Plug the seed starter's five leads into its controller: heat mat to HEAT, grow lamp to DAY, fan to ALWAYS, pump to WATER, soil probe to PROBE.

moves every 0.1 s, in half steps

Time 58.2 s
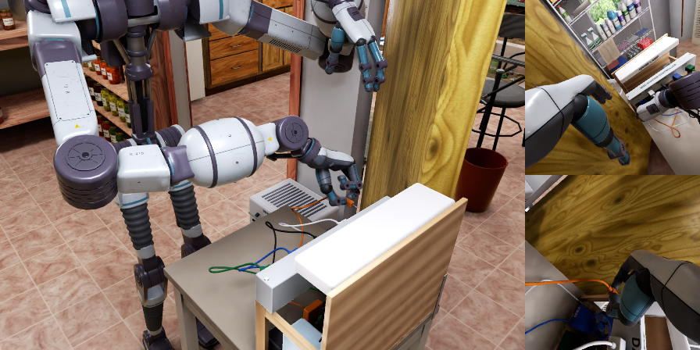C534 R557675481537582456580496559001t523543633i527572635m509556579e415624439 L556604519500600500441500581119t521513652i530370654m506370654e565622626

R531506461
R521502473e511488498
R509502487e506492499
Re503496499
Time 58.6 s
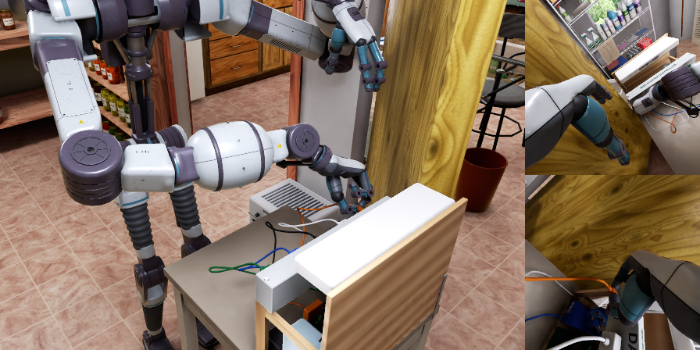C534 R562676475537582456580496559001t523543633i527572635m509556579e418622439 L556604519500600500441500581119t521513652i530370654m506370654e565622626

hold
R500500500
hold
hold
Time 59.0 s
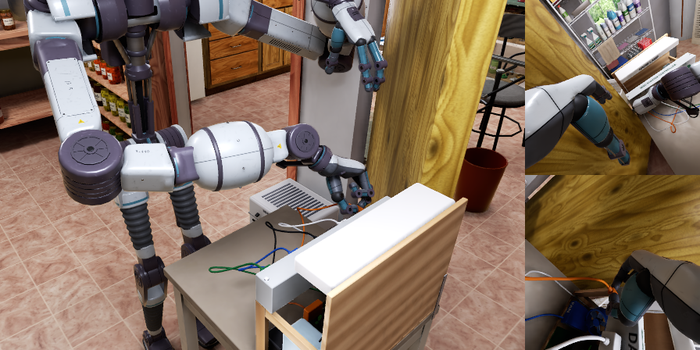C534 R562676475537582456580495559001t523543633i527572635m509556579e418622439 L556604520500600500441500581119t521513652i530370654m506370654e565622626

hold
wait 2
R504502493
R509502487
R510502485
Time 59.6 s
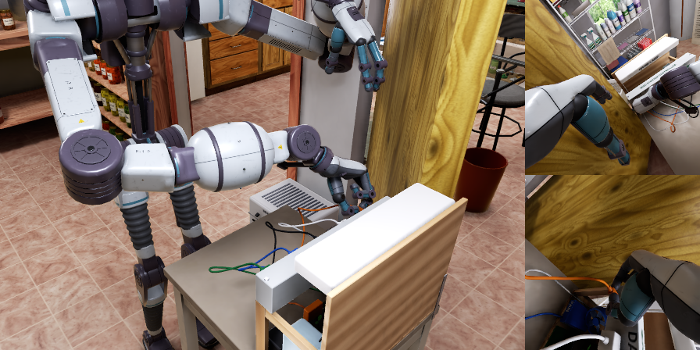C534 R562676473537582456580495559001t523543633i527572635m509556579e418622439 L556604520500600500441500581119t521513652i530370654m506370654e565622626

R508500491
R507500493
R507500493
hold
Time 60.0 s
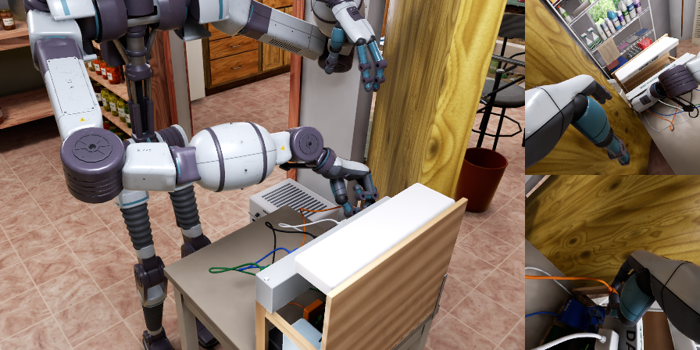C534 R564676472537581456580495559001t523543633i527572635m509556579e419621439 L556604520500600500441500581119t521513652i530370654m506370654e565622626

R503502495
hold
hold
hold
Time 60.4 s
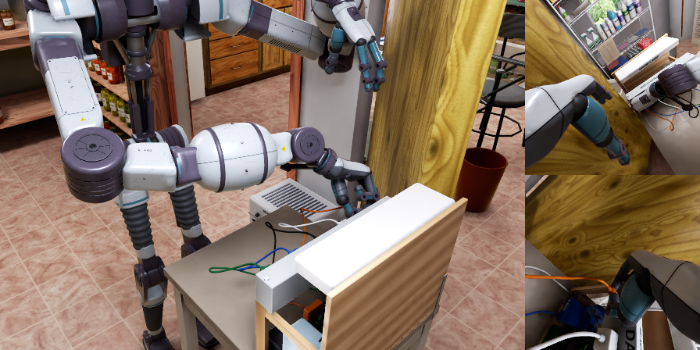C534 R564676472538581456580495559001t523543633i527572635m509556579e419621439 L556604520500600500441500581119t521513652i530370654m506370654e565622626

R504502498
R506502494
R508502491
R508502488
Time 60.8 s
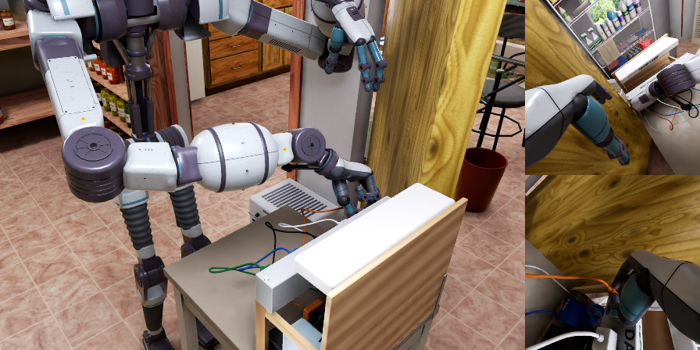C534 R565676471538581456580495559001t524543633i527572635m509556579e419620439 L556604520500600500441500581119t521513652i530370654m506370654e565622626

R508504488
R509504487
R510504485
R510504485
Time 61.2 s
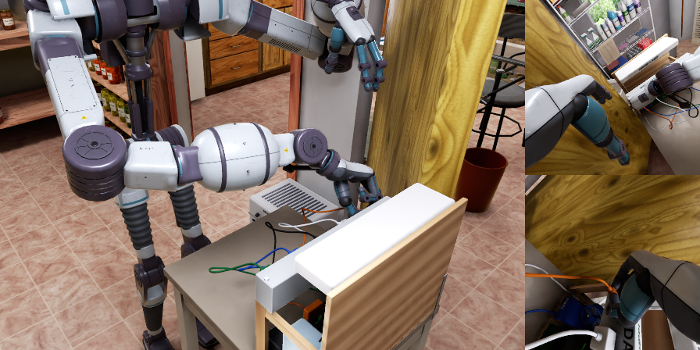C534 R566676470538582456580495560001t524542633i527571635m509556579e420620439 L556604520500600500441500581119t521513652i530370654m506370654e565622626

hold
R507506486
hold
hold
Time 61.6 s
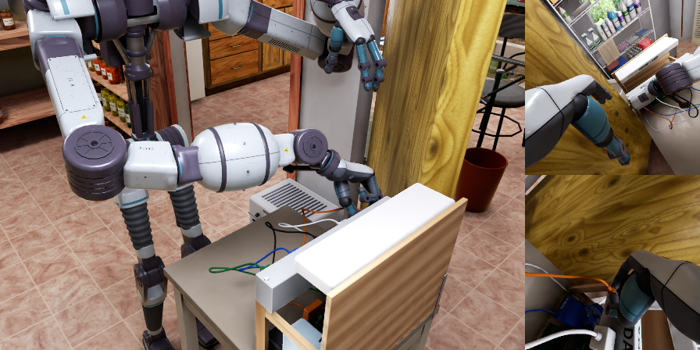C534 R566676470538581456580495560001t524542633i527572635m509556579e420620439 L556604520500600500441500581119t521513652i530370654m506370654e565622626

R510506485
R511506483
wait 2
R510506485500502500500
hold
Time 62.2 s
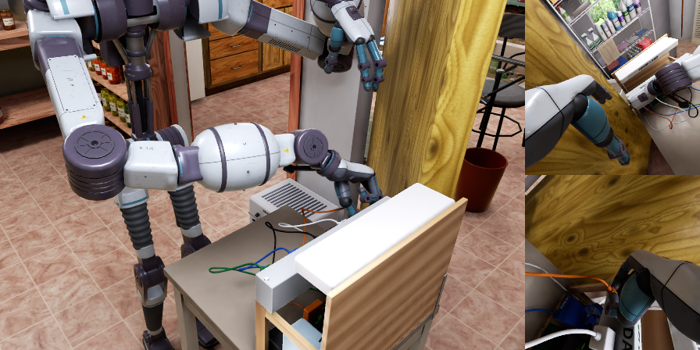C534 R566676469538581456580495560001t525542632i527571635m509556579e420620439 L555604520500600500441500581119t521513652i530370654m506370654e565622626

hold
R506506492t501513495i502487494
R504504498t500505498i501495498
R504504498t500499500i501500500
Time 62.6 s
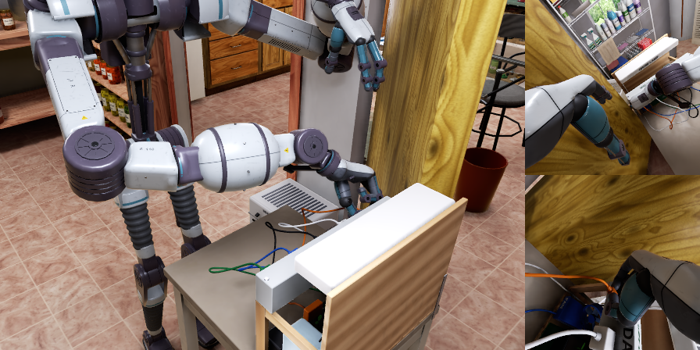C534 R566676469538581456580495559001t525542633i527571635m509556579e420620439 L556604520500600500441500581119t521513652i530370654m506370654e565622626

Ri500501500
Rt500499500
R500500500t500499500i499502500
R497484505t500497500i499504500
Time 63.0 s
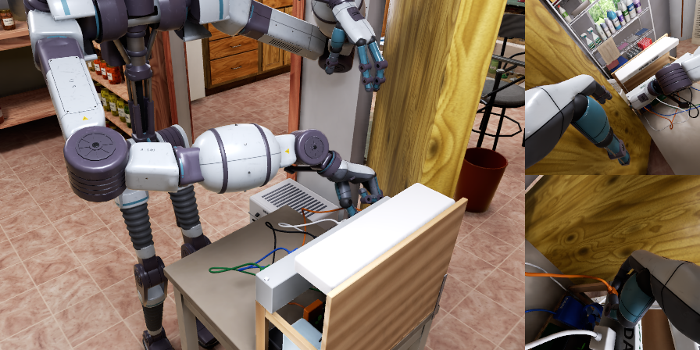C534 R566676469537581456581495559004t525540633i527573635m509556579e420620440 L556604519500600500441500581119t521513652i530370654m506370654e565622626

R492466512t500493502i499509500m500499504
R482444524t500493501m500500507
R469430535t499496500m500500507e488470482
R454426554t499500499m500500507e486472481
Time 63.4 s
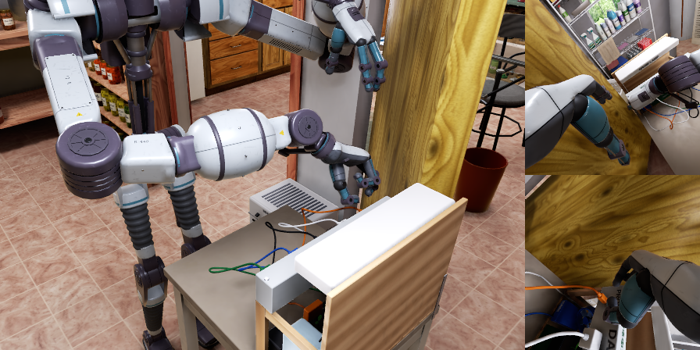C534 R562664475538581455581495559015t525533633i526581635m509556586e419617437 L556604519500600500441500581119t521513652i530370654m506370654e565622626

R445432564m500499506e484480484
R443446568t500501500m500499506e485492490
R451450559e491490492
R464464546
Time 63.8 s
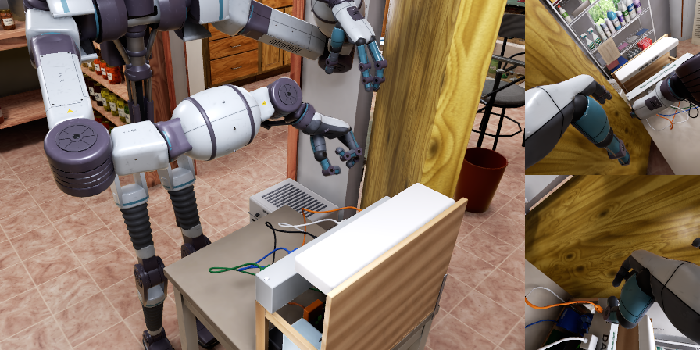C534 R551653488538581456580495559013t524535633i526582635m509554593e415614435 L556604520500600500441500581119t521513652i530370654m506370654e565622626

R477480530
R491490513
hold
R500500500
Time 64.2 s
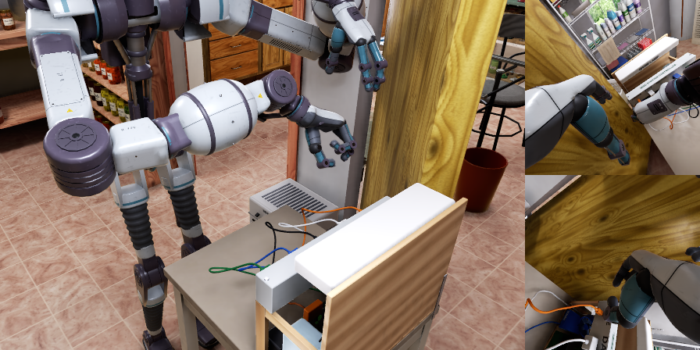C534 R549651490537581455581495559013t524535633i526582635m509554593e415613434 L556604519500600500441500581119t521513652i530370654m506370654e565622626

hold
hold
hold
hold
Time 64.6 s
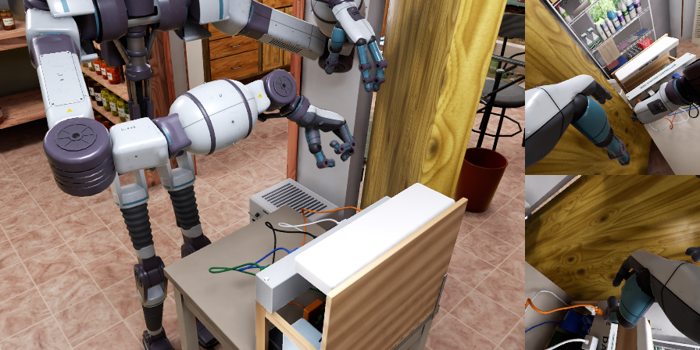C534 R549651490537581455581495559013t524535633i526582635m509554593e415613434 L556604520500600500441500581119t521513652i530370654m506370654e565622626

hold
hold
hold
hold
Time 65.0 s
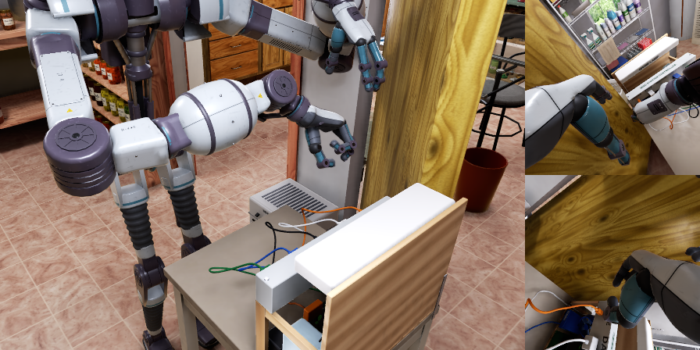C534 R549651490537581456581495559013t524535633i526582635m509554593e415613434 L556604519500600500441500581119t521513652i530370654m506370654e565622626

done
